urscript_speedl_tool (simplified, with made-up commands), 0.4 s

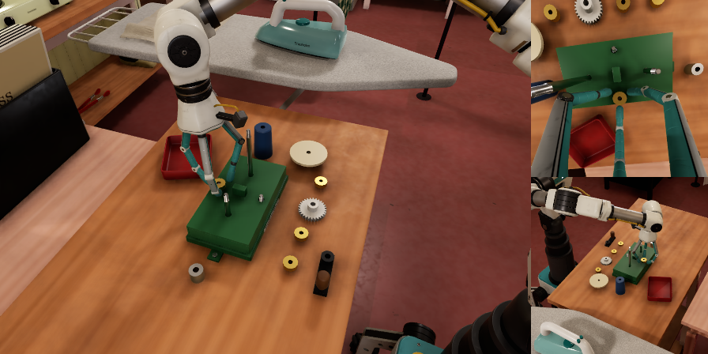R -100 536 528, 10 99 -4, -84 6 -55, 35, tips 0 -24 200, 21 11 200, -20 12 199. Camera 598, -1 70 71, 100 1 0

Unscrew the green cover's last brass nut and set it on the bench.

speedl(in_tool([0.001, 0.002, 0.001, 0.00, 0.00, -0.22]), a=5)
rq_move(223)
set_thumb([0.000, 0.019, 0.000])
set_index([-0.016, -0.009, 0.000])
set_middle([0.010, -0.008, 0.000])
